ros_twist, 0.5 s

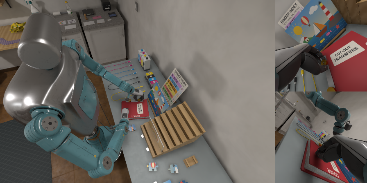R 324 54 38, 12 50 -86, 19 84 51, 0, tips 15 47 122, 24 52 126, 6 49 125. L 435 170 45, 1 0 -100, -99 -17 -1, 16, tips 17 -32 124, 24 -65 126, 5 -60 125. Base. Camera 362 -462 1020, 6 59 -80, 100 -8 1

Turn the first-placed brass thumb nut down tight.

right_twist: {linear: {x: 0.000, y: 0.000, z: 0.000}, angular: {x: 0.00, y: 0.00, z: 0.00}}
right_gripper: {position: 0.000}
right_thumb: {thumb_x: 0.000, thumb_y: 0.000, thumb_z: 0.000}
right_index: {index_x: 0.000, index_y: 0.000, index_z: 0.000}
right_middle: {middle_x: 0.000, middle_y: 0.000, middle_z: 0.000}
left_twist: {linear: {x: -0.001, y: -0.001, z: 0.000}, angular: {x: -0.01, y: 0.00, z: 0.02}}
left_gripper: {position: 0.018}
left_thumb: {thumb_x: 0.005, thumb_y: 0.051, thumb_z: 0.018}
left_index: {index_x: 0.006, index_y: -0.037, index_z: 0.012}
left_middle: {middle_x: -0.001, middle_y: -0.021, middle_z: 0.008}
cmd_vel: {linear: {x: 0.000, y: 0.000}, angular: {z: 0.000}}
